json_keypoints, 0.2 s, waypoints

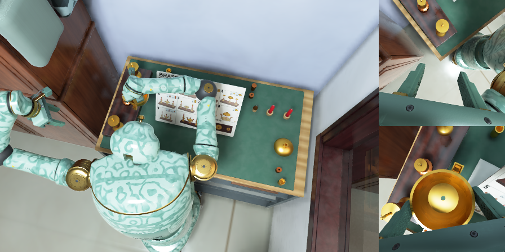R 501 35 236, 29 13 -95, 39 -92 0, 100. L 342 312 410, 13 -29 -95, -92 -40 -1, 58. Base. Camera -115 -197 1444, 35 0 -94, -6 -100 -2
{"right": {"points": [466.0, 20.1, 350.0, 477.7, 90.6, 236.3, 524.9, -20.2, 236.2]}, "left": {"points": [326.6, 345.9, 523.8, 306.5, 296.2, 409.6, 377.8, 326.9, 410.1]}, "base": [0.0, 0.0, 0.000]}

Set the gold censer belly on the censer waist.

{"right": {"points": [488.9, 61.4, 326.5, 506.4, 127.2, 213.4, 547.0, 24.5, 213.8]}, "left": {"points": [326.4, 345.9, 523.9, 306.2, 296.1, 409.8, 377.5, 326.8, 410.2]}}
